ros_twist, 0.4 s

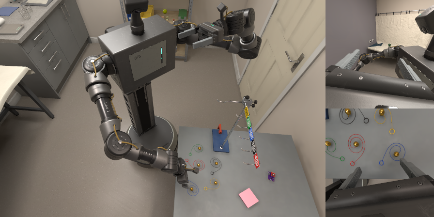R 621 -111 66, 18 29 -94, 86 -51 0, 110. L 337 66 701, -21 -98 -7, -95 22 -23, 110. Base. Camera 786 -365 1106, -49 33 -81, 58 81 -2

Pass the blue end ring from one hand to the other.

right_twist: {linear: {x: 0.012, y: 0.009, z: -0.001}, angular: {x: 0.00, y: 0.00, z: 0.00}}
right_gripper: {position: 0.070}
left_twist: {linear: {x: 0.000, y: 0.000, z: 0.000}, angular: {x: 0.00, y: 0.00, z: 0.00}}
left_gripper: {position: 0.110}
cmd_vel: {linear: {x: 0.000, y: 0.000}, angular: {z: 0.000}}
